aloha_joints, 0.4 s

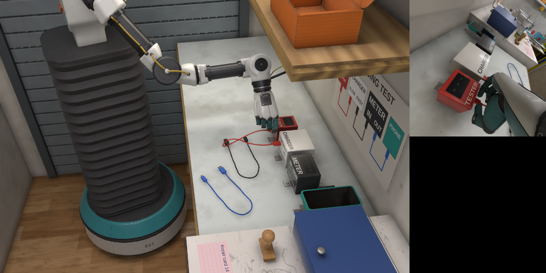R joints 27 31 62 -6 -89 95, 450 -590 49, 12 4 -99, -29 -95 -7, 7, tips 13 31 105, 18 62 107, 6 45 63, -10 43 56, -22 42 51. Torso joints 439. Base. Camera -156 -1510 907, 28 72 -63, 92 -39 -4
[0.472, 0.541, 1.078, -0.106, -1.550, 1.655, 0.07, 0.013, 0.031, 0.105, 0.018, 0.062, 0.107, 0.006, 0.045, 0.063, -0.010, 0.043, 0.056, -0.022, 0.042, 0.051, 0.439, 0.000, 0.000, 0.000]

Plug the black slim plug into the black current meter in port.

[0.428, 0.510, 1.290, -0.153, -1.734, 1.647, 0.08, 0.017, 0.030, 0.106, 0.018, 0.063, 0.108, 0.006, 0.043, 0.073, -0.010, 0.041, 0.064, -0.021, 0.040, 0.057, 0.439, 0.000, 0.000, 0.000]
